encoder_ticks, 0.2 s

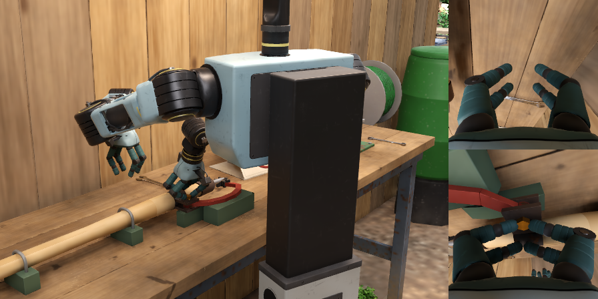R joints 50 4 -86 101 -149 96 172, 365 85 74, 32 4 -95, -14 99 -1, 12, tips 19 -14 109, 19 14 108, -19 8 106, -19 -9 106. L joints 65 27 -67 67 66 -90 -109, 571 178 109, -1 -2 -100, 81 59 -2, 34, tips 19 25 131, 19 -25 131, -19 -25 131, -19 25 131. Torso joints 789. Base. Camera -994 736 681, 83 -48 -30, -50 -87 0
2614,2097,1072,3197,355,3137,4008,12,19,-14,109,19,14,108,-19,8,106,-19,-9,106,2783,2354,1290,2810,2799,1020,813,34,19,25,131,19,-25,131,-19,-25,131,-19,25,131,789,0,0,2048

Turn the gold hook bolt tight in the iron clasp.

2620,2105,1068,3207,359,3126,3984,17,19,-17,109,19,17,108,-19,12,106,-19,-13,106,2783,2353,1290,2810,2800,1020,812,34,19,26,131,19,-26,131,-19,-25,131,-19,25,131,789,0,0,2048
